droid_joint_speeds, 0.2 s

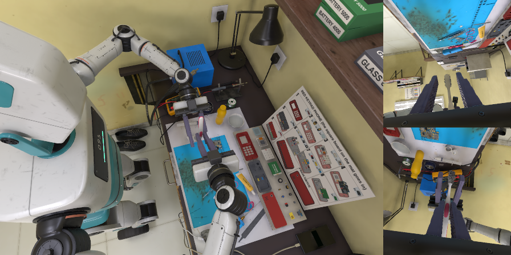R joints 90 51 -86 106 136 -47 128, 448 -10 271, 0 88 -47, -100 0 0, 14. L joints 78 51 -89 105 142 -38 110, 447 1 195, 0 -93 -38, 100 0 0, 45. Torso joints 306. Base. Camera 333 -268 898, 13 43 -89, 97 -26 2

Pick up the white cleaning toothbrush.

[0.00, 0.00, 0.00, 0.00, 0.00, 0.00, 0.00, 0.93, 0.00, 0.01, 0.00, 0.01, 0.00, 0.00, 0.00, 0.96, 0.000, 0.000, 0.000, 0.00]
